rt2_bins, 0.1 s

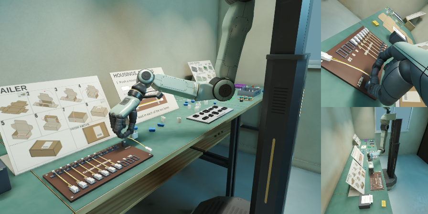R 367 416 825, 1 12 -99, 6 99 12, 0, tips 24 50 128, 28 63 130, 8 54 76, -13 51 68. Base. Camera -208 944 1157, 57 -78 -26, -81 -59 -2

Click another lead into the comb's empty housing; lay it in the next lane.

0 125 128 122 130 127 124 255 128 128 128 128 128 128 128 128 128 128 128 128 128 128 128
